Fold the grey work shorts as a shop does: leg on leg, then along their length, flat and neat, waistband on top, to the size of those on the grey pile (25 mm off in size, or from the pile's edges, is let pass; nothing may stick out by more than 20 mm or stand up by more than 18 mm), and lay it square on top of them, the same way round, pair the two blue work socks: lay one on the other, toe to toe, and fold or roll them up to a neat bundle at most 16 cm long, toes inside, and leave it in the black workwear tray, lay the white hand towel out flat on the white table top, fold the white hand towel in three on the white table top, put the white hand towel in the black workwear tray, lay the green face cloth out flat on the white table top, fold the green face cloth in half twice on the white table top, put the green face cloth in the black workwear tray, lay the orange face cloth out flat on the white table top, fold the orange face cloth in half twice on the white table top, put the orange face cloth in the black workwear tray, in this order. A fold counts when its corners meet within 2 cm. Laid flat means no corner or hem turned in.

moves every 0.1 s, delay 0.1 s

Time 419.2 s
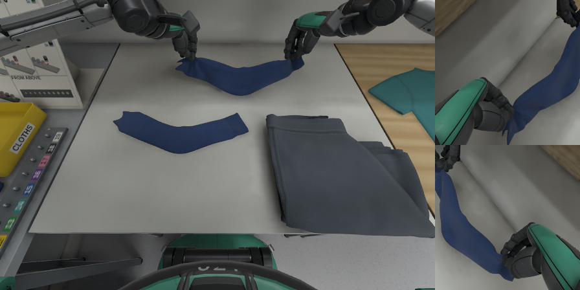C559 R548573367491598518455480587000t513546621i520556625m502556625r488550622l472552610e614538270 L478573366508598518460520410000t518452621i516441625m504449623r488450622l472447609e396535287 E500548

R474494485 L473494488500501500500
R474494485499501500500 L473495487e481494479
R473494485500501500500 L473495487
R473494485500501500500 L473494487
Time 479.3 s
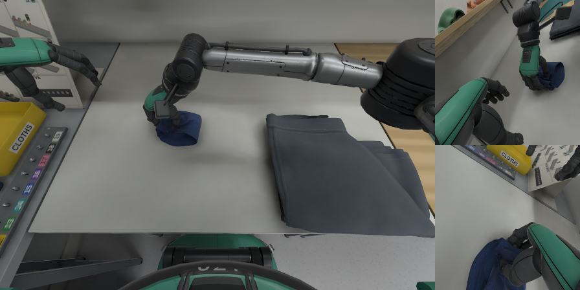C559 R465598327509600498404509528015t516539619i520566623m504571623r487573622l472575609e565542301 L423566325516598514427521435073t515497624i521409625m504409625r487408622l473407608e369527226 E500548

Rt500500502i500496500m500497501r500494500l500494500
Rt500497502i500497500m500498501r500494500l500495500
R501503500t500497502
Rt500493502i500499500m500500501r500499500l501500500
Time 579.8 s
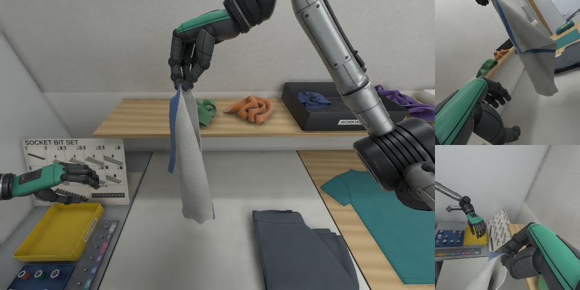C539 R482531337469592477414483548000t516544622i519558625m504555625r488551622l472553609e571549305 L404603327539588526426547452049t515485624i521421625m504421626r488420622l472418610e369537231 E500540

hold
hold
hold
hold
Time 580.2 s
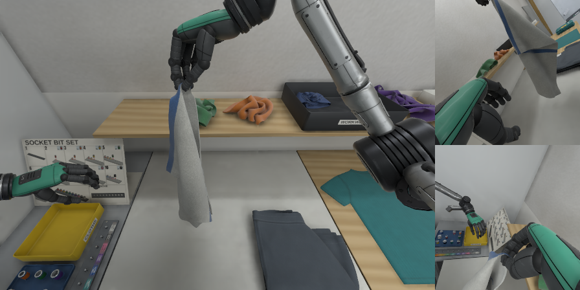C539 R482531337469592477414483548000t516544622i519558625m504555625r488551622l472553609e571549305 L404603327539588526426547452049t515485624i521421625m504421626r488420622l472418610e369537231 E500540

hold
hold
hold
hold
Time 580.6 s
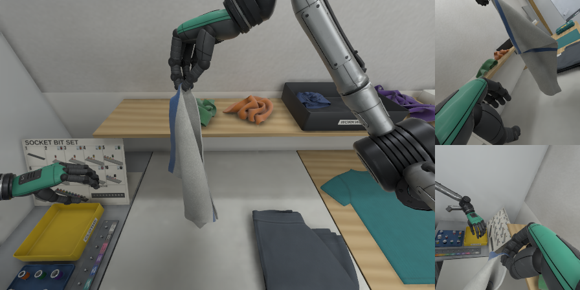C539 R482531337469592477414483548000t516544622i519558625m504555625r488551622l472553609e571549305 L404603327539588526426547452049t515485624i521421625m504421626r488420622l472418610e369537231 E500540

hold
hold
hold
hold
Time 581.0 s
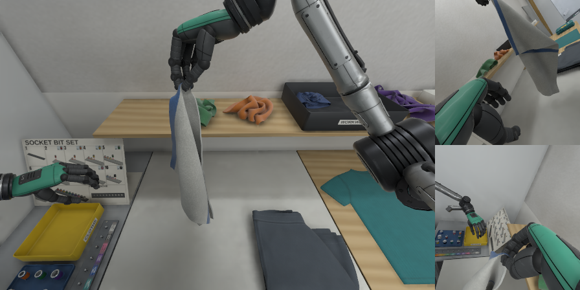C539 R482531337469592477414483548000t516544622i519558625m504555625r488551622l472553609e571549305 L404603327539588526426547452049t515485624i521421625m504421626r488420622l472418610e369537231 E500540

hold
hold
hold
hold
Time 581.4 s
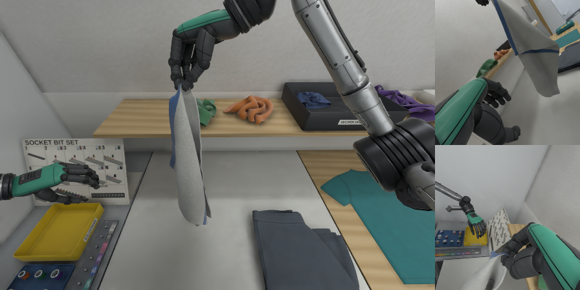C539 R482531337469592477414483548000t516544622i519558625m504555625r488551622l472553609e571549305 L404603327539588526426547452049t515485624i521421625m504421626r488420622l472418610e369537231 E500540

hold
hold
hold
hold
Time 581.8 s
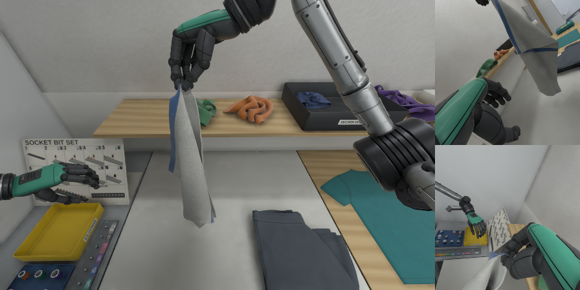C539 R482531337469592477414483548000t516544622i519558625m504555625r488551622l472553609e571549305 L404603327539588526426547452049t515485624i521421625m504421626r488420622l472418610e369537231 E500540

hold
hold
hold
hold
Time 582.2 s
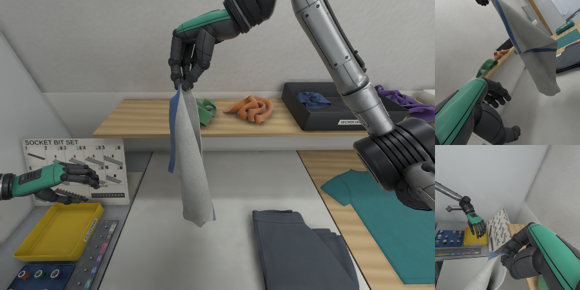C539 R482531337469592477414483548000t516544622i519558625m504555625r488551622l472553609e571549305 L404603327539588526426547452049t515485624i521421625m504421626r488420622l472418610e369537231 E500540

hold
hold
hold
hold
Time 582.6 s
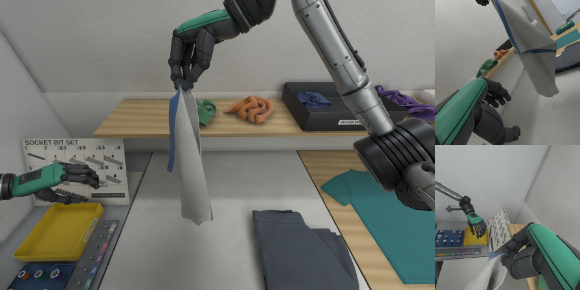C539 R482531337469592477414483548000t516544622i519558625m504555625r488551622l472553609e571549305 L404603327539588526426547452049t515485624i521421625m504421626r488420622l472418610e369537231 E500540

hold
L501499500499500500500
L504495504494498497500
L509491508489497493500
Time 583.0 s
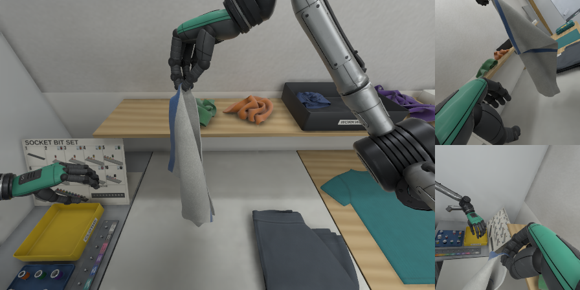C539 R482531337469592477414483548000t516544622i519558625m504555625r488551622l472553609e571549305 L404603327539588525426547452049t515485624i521421625m504421626r488420622l472418610e369537232 E500540

L511490510487497491500
L511490510487497491500
L511490510487497492500
L511490510487497492500
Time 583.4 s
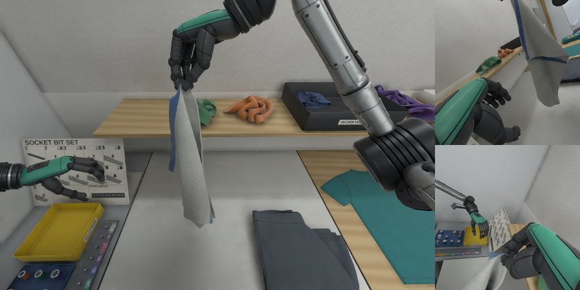C539 R482531337469592477414483548000t516544622i519558625m504555625r488551622l472553609e570549305 L409599331549586511434545440049t515485624i521421625m504421626r488420622l472418610e369538237 E500540

L511490510487497492500
L512489510487497492500
L511490510487496491500
L511491509487496491500
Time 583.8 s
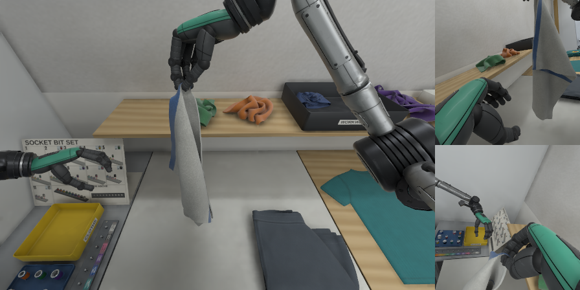C539 R482531337469593477414483548000t516544622i519558625m504555625r488551622l472553609e571549305 L414595335559580497442540429049t515485624i521421625m504421626r488420622l472418610e369539243 E500540

L511491509487497492500
L511490510488497492500
L511490510488497491500
L512492509487497491500
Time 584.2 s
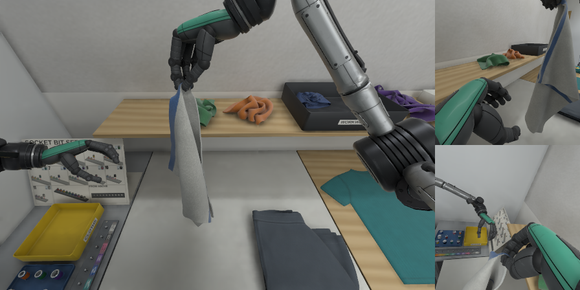C539 R482531337469592477414483548000t516544622i519558625m504555625r488551622l472553609e571549305 L420590338570570485451532419049t515485624i521421625m504421626r488420622l472418610e370540249 E500540

L511492509487496492500
L512491509487496492500
L512491509487497492500
L512491508487497492500
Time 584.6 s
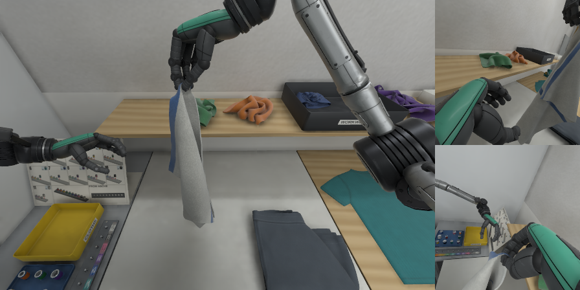C539 R482531337469592477414483548000t516544622i519558625m504555625r488551622l472553609e571549305 L425586342579556476459521412049t515485624i521421625m504421626r488420622l472418610e372543253 E500540

L512491508487497491500
L511491509487497491500
L511491509487497492500
L513492507488497492500
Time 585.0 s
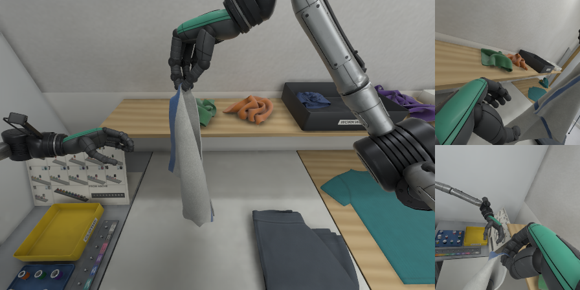C539 R482531337469592477414483548000t516544622i519558625m504555625r488551622l472553609e571549305 L430582346587540470464508407049t515485624i521421625m504421626r488420622l472418610e373546257 E500540

L518498501493497495500
L523505494
L526507490500500500500e500508496
L526508490e500508495
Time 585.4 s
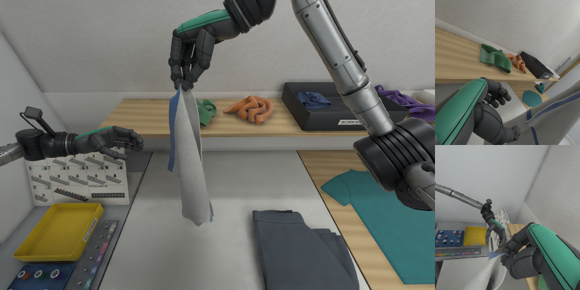C539 R482531337469592477414483548000t516544622i519558625m504555625r488551622l472553609e571549305 L438580346590529469468500405049t515485624i521421625m504421626r488420622l472418610e374548258 E500540

L526508491e501508497
L524507492e501508497
R500499500 L515505495
L505502498
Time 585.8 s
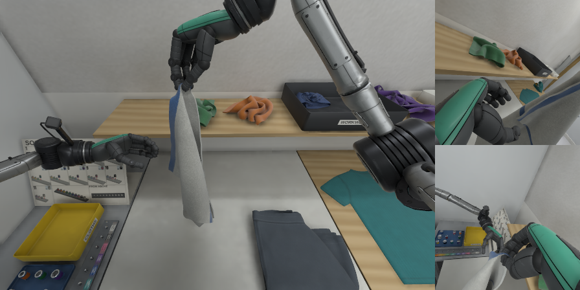C539 R482531337469592477414483548000t516544622i519558625m504555625r488551622l472553609e571549305 L449584343590530469467500405049t515485624i521421625m504421626r488420622l472418610e374552257 E500540

hold
hold
hold
hold
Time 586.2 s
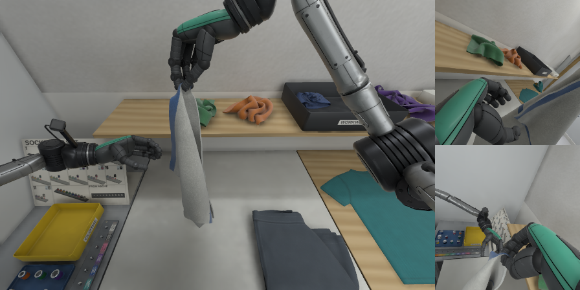C539 R482531337469592477414483548000t516544622i519558625m504555625r488551622l472553609e571549305 L451585342590530469467500405049t515485624i521421625m504421626r488420622l472418610e374553257 E500540

hold
hold
hold
hold
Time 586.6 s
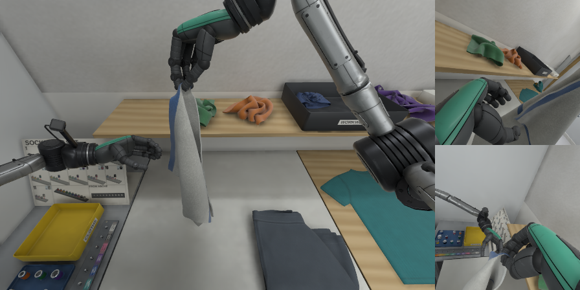C539 R482531337469592477414483548000t516544622i519558625m504555625r488551622l472553609e570549305 L450585342590530469467500405049t515485624i521421625m504421626r488420622l472418610e374553257 E500540

hold
hold
hold
hold
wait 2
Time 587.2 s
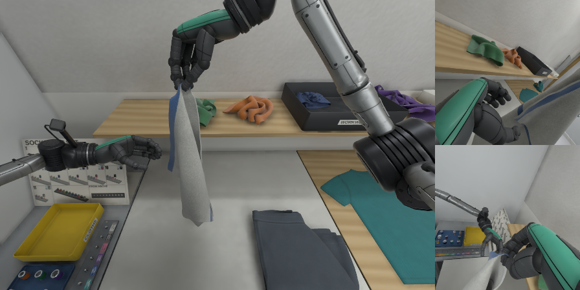C539 R482531337469592477414483548000t516544622i519558625m504555625r488551622l472553609e570549305 L450585342590530469467500405049t515485624i521421625m504421626r488420622l472418610e374553257 E500540

hold
hold
hold
hold
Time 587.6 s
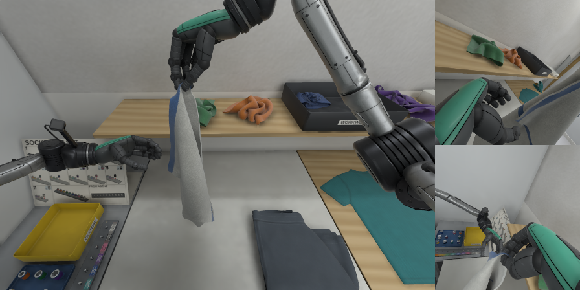C539 R482531337469592477414483548000t516544622i519558625m504555625r488551622l472553609e571549305 L450585342590530469467500405049t515485624i521421625m504421626r488420622l472418610e374553257 E500540

hold
hold
hold
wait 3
L508502498t500499500i500501500m500501500r500502500l500501500
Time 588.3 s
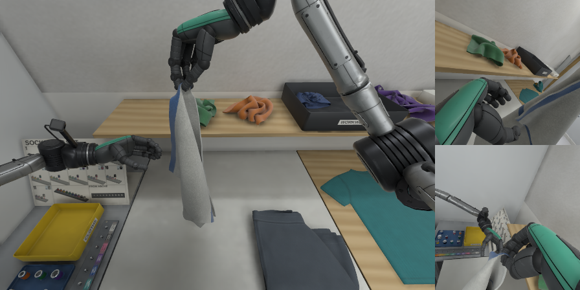C539 R482531337469592477414483548000t516544622i519558625m504555625r488551622l472553609e570549305 L450585342590530469467500405049t515485624i521421625m504421626r488420622l472418610e374553257 E500540

L516505497t500497500i500503500m500503500r500503500e502508500
L520506497t501495500m500502500l500503500e504513501
L519505497t500498500m500502500r500502500l500501500e504512501
L516504497t500496500i500502500m500502500r500502500l500503500e503508501
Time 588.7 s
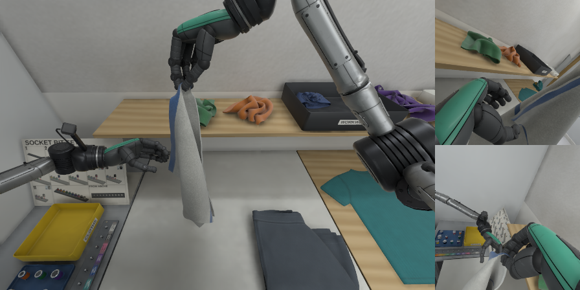C539 R482531337469592477414483548000t516544622i519558625m504555625r488551622l472553609e570549305 L457587341590529469467500405044t515482624i521423625m504423626r488423622l472420610e375556257 E500540

L512503496t501490498i499506499m500504499r500504500l500504500e502506500
L510503496t500499500i500501500m500501500r500503500l500503500e502507499
L510503497t501492499i500505499m500503499r500504500l500504500
L510504497t499502501i500501500m500502500r500502500l500501500
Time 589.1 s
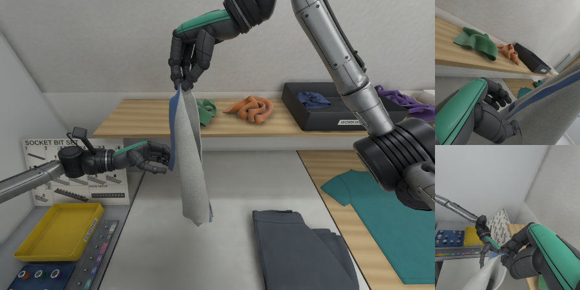C539 R482531337469592477414483548000t516544622i519558625m504555625r488551622l472553609e571549305 L462588340590530469467500405036t515477624i521427625m504426625r488426622l472424610e376559257 E500540

L509503497t500497500i500502500m500501500l500502500
L506501498t500490498i500506500m500503500
L502500499t500499500i500499500m499500500
Lt500504501i500499501m500501501
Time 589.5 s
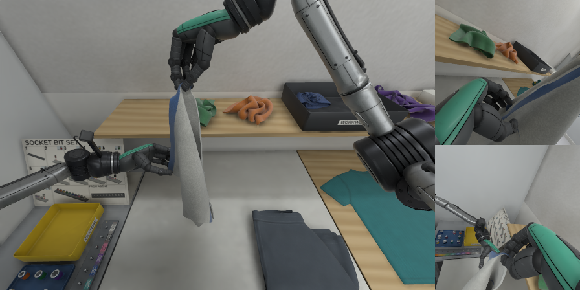C539 R482531337469592477414483548000t516544622i519558625m504555625r488551622l472553609e570549305 L465589339590530469467500405026t515471623i521431625m504428625r488428622l472426610e377560257 E500540

Lt500503501i500501500m500502500r500503500l500502500
Lt500498500i500504500m500505500r500505500l500505500
Lt500496500i500505500m500506500r500505500
Lt500497500i500504500m500505500r500505500l501505500
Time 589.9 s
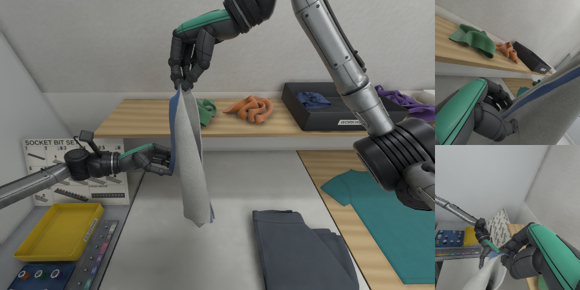C539 R482531337469592477414483548000t516544622i519558625m504555625r488551622l472553609e571549305 L465589339590530469468500405026t515473624i521432625m504431625r488431622l472429610e377560257 E500540

Lt500497500i500504500m500505500r500505500l501506500
Lt500497500i500505500m500505500r500505500l500506500
Li500504500m500505500r500505500l500506500
Lt500497500i500505500m500505500r500505500l500506500
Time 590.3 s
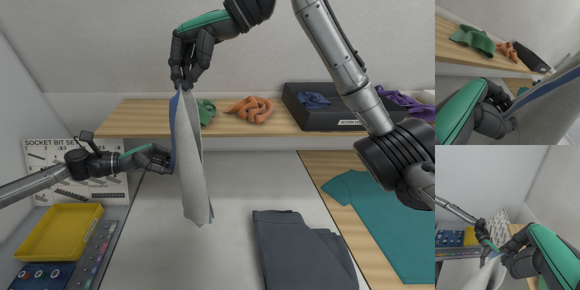C539 R482531337469592477414483548000t516544622i519558625m504555625r488551622l472553609e570549305 L465589339590530469468500405016t515469624i521438625m504438625r488437622l472436610e377560257 E500540

Lt499497500i500505500m500505500r500505500l500506500
Lt499497500i500505500m500505500r500505500l500506500
Lt500496500i500505500m500505500r500505500l500506499
Lt500496500i500505500m500505500r500506500l500506499
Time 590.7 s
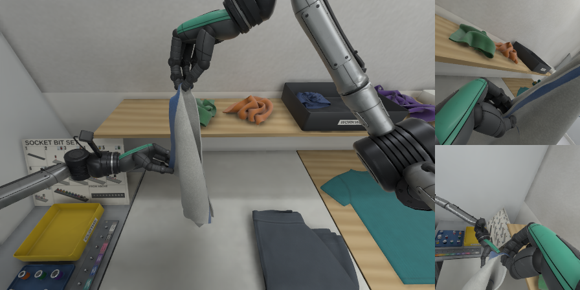C539 R482531337469592477414483548000t516544622i519558625m504555625r488551622l472553609e570549305 L465589339590530469468500405007t515466624i521443625m504444625r488443622l472443610e377560257 E500540

Lt500496500i500505500m500505500r500506500l500506500
Lt500496500i500506499m500506499r500506500l500505500
Lt500495500i500506499m500506500r500505500
Lt500493499i500506498
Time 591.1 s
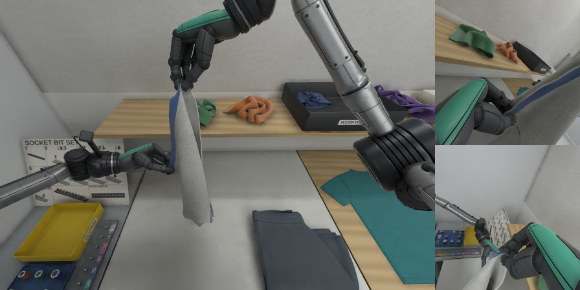C539 R482531337469592477414483548000t516544622i519558625m504555625r488551622l472553609e570549305 L465589339590530469468500405001t515464625i521448626m504448626r488451622l472450609e377560257 E500540

Lt501489497i499506498m501504498
Lt502473489i498514494m501509495
Lt505460480i497522490m501513492
Lt505458477i497524488m501514492
hold
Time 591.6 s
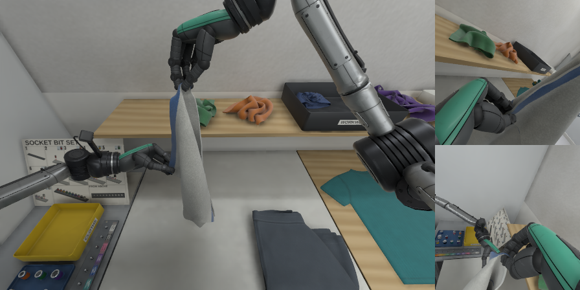C539 R482531337469592477414483548000t516544622i519558625m504555625r488551622l472553609e570549305 L465589339590530469468500405000t516463625i521449626m506449627r488453622l472451609e377560257 E500540

hold
hold
hold
hold
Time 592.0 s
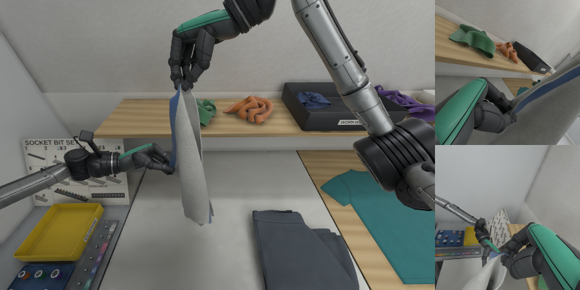C539 R482531337469592477414483548000t516544622i519558625m504555625r488551622l472553609e570549305 L465589339590530469468500405000t516463625i522449626m505450626r488453622l472451609e377560257 E500540

hold
hold
hold
hold
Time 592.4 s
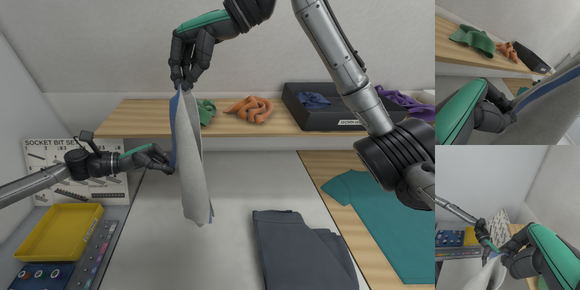C539 R482531337469592477414483548000t516544622i519558625m504555625r488551622l472553609e570549305 L465589339590530469468500405000t516463625i522449626m505450626r488453622l472451609e377560257 E500540

hold
hold
hold
hold
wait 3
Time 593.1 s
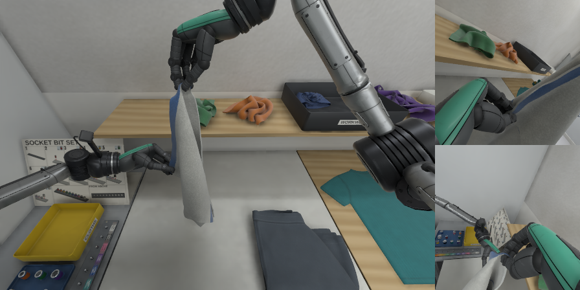C539 R482531337469592477414483548000t516544622i519558625m504555625r488551622l472553609e570549305 L465589339590530469468500405000t516463625i522449626m505450626r488453622l472451609e377560257 E500540

hold
hold
R505501498502505499500 L494495498503498505500
R511503497503509499500 L488491496505497510500
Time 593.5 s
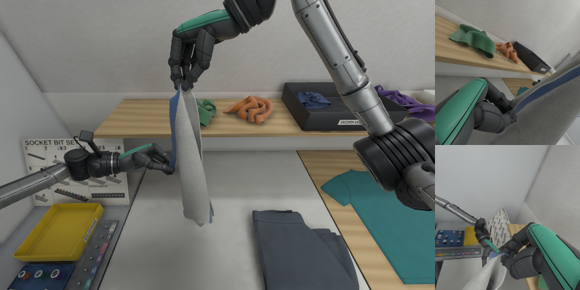C539 R482531337469593478414483548000t516544622i519558625m504555625r488551622l472553609e571549305 L465589339590530469468500405000t516463625i522449626m505450626r488453622l472451609e377560257 E500540

R513503496504510498500 L486489495506496513500
R513503496504510498500 L486488495507496513500
R512503496504511498500 L487487495507496513500
R512503497504511498500 L488486496507496513500
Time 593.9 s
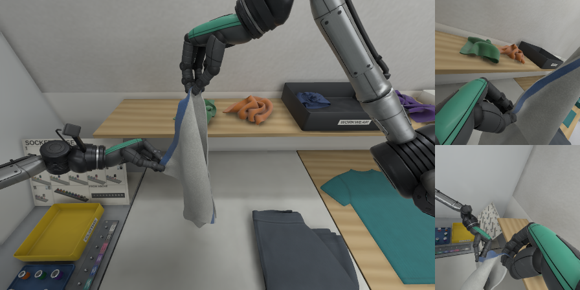C539 R487533336469594489422482560000t516544622i519558625m504555625r488551622l472553609e577550303 L458585337584550479474504404000t516463625i522449626m505450626r488453622l472451609e372551252 E500540

R512503497504510498500 L488486496506496512500
R512503497503510498500 L489485496506497512500
R511503497503510498500 L491483496507497513500
R511503497504510497500 L492481496507496513500
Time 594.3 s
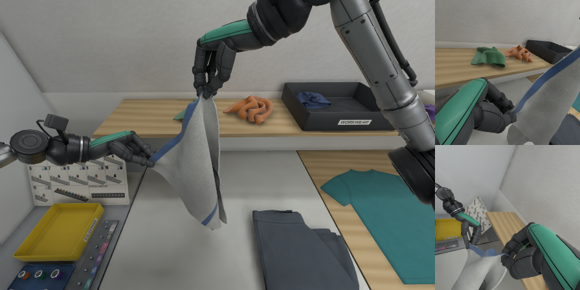C539 R492534335471596499432480571000t516544622i519558625m504556625r488551622l472553609e583550300 L453580336574566489478509403000t516462625i522449626m505450626r488453622l472451609e370541246 E500540

R512504497504510497500 L493481496506496513500
R512503496504510498500 L494481496506496512500
R512503497504511498500 L496479496507497512500
R511504497504511498500 L497479496506497513500
